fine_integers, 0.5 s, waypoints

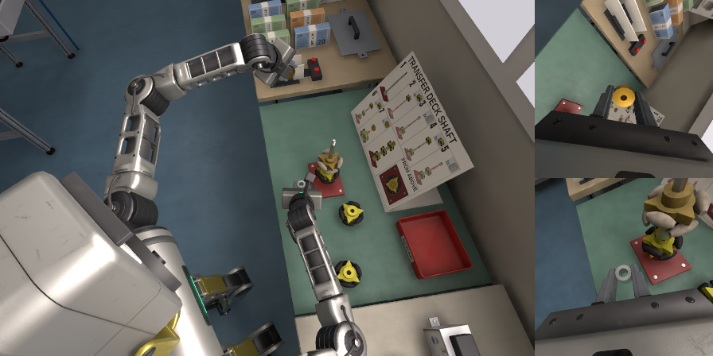R 474 194 91, 42 63 -65, 83 -56 0, 25. L 584 443 308, 57 23 -79, 79 13 60, 35. Base. Camera 237 -134 958, 16 42 -89, 86 -50 -8
47425,19439,9133,-22488,-11903,-10313,2471,58421,44274,30768,17113,21045,8140,3502,0,0,0

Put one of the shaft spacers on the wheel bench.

47013,19348,2185,-22767,-11564,-10432,1507,58411,44268,30801,17108,21038,8146,2480,-3,0,0
